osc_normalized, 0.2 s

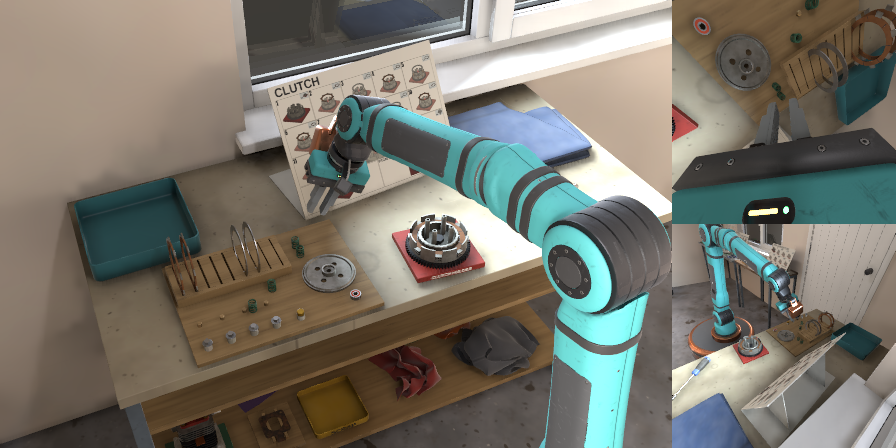R 726 -67 165, 32 27 -91, 47 79 40, 16. Camera -161 671 1103, 57 -50 -65, -68 -74 -2

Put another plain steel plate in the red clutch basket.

[0.232, 0.258, 0.008, -0.186, 0.183, 0.152, 0.71]
